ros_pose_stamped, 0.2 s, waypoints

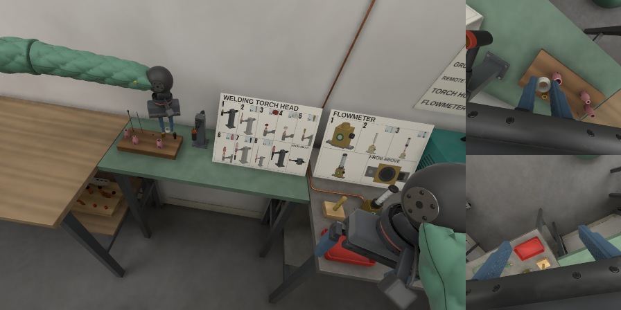R 498 -611 1212, 0 0 -100, 0 100 0, 110. L 833 25 1010, 0 0 -100, -61 79 0, 22. Base. Camera 289 -422 1604, 65 19 -73, 38 -92 10
right_pose: {position: {x: 0.4976, y: -0.6107, z: 1.2121}, orientation: {x: 0.000, y: -1.000, z: 0.000, w: 0.001}}
right_gripper: {position: 0.1100}
left_pose: {position: {x: 0.8326, y: 0.0246, z: 1.0098}, orientation: {x: -0.322, y: 0.947, z: -0.001, w: 0.001}}
left_gripper: {position: 0.0220}
base: {forward: 0.0000, left: 0.0000, turn_left: 0.000}

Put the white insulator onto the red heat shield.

right_pose: {position: {x: 0.4977, y: -0.6104, z: 1.2124}, orientation: {x: 0.000, y: -1.000, z: -0.001, w: 0.001}}
left_pose: {position: {x: 0.8378, y: -0.0005, z: 1.0555}, orientation: {x: -0.322, y: 0.947, z: 0.001, w: 0.000}}
left_gripper: {position: 0.0165}
base: {forward: 0.0000, left: -0.0001, turn_left: -0.001}
